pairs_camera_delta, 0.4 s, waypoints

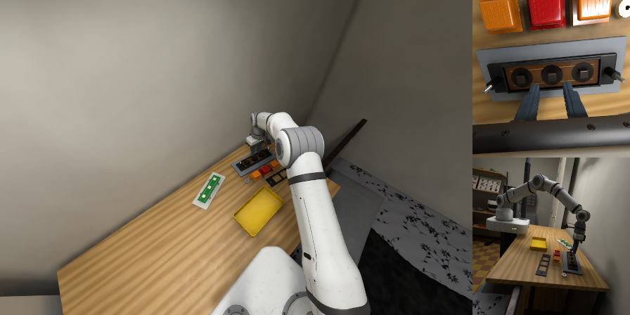R 110 -33 900, 1 65 76, -84 42 -35, 32. Base. Head 45 50. Camera 1633, 0 -64 -77

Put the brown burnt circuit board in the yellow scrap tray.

position x=+1 y=+31 z=+33 rotation rx=+0.1 ry=-0.2 rz=-0.1 | base forward=+0 left=+0 turn_left=+0.0
